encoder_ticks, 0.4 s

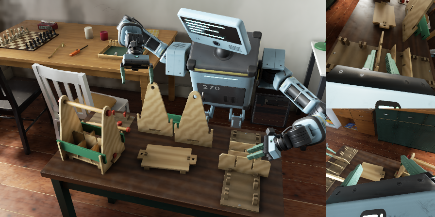R joints 40 122 15 118 -64 35 4, 521 -318 376, 78 34 -53, 48 -86 16, 110. L joints 99 48 -56 86 -63 76 -59, 579 188 124, 0 -79 -61, -100 -1 0, 30. Torso joints 315. Base. Camera 1598 126 1010, -79 -25 -56, -28 96 -2
2499,3438,2224,3395,1324,2451,2089,110,3172,2594,1415,3025,1330,2908,1378,30,315,0,0,2048

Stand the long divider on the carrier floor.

2500,3438,2225,3394,1325,2453,2088,110,3167,2585,1379,3025,1329,2870,1364,30,314,0,0,2048
